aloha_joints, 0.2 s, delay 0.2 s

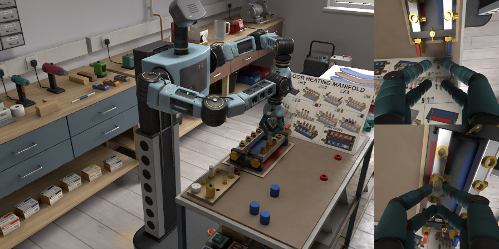R joints 78 -5 -76 71 -106 100 63, 449 96 139, -1 -1 -100, -98 -19 1, 10, tips 19 -12 131, 19 15 131, -19 6 128, -19 -5 128. L joints 112 72 -97 121 -77 98 -135, 392 280 230, 0 0 -100, -100 8 0, 15, tips 19 15 131, 19 -16 131, -19 -15 131, -19 16 131. Torso joints 738. Base. Camera 996 -1211 889, -54 71 -46, 80 60 -2
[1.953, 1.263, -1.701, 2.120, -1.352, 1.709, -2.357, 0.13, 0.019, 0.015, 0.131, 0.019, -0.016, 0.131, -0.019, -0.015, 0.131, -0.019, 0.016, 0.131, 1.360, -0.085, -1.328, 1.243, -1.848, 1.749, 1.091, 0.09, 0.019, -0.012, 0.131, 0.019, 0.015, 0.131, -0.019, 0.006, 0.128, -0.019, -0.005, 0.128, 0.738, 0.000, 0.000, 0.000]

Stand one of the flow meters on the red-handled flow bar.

[1.953, 1.264, -1.700, 2.121, -1.352, 1.710, -2.356, 0.13, 0.019, 0.015, 0.131, 0.019, -0.015, 0.131, -0.019, -0.016, 0.131, -0.019, 0.016, 0.131, 1.310, -0.082, -1.250, 1.204, -1.930, 1.776, 2.154, 0.00, 0.019, -0.002, 0.127, 0.017, -0.003, 0.123, -0.019, -0.003, 0.123, -0.019, 0.004, 0.123, 0.738, 0.000, 0.000, -0.001]
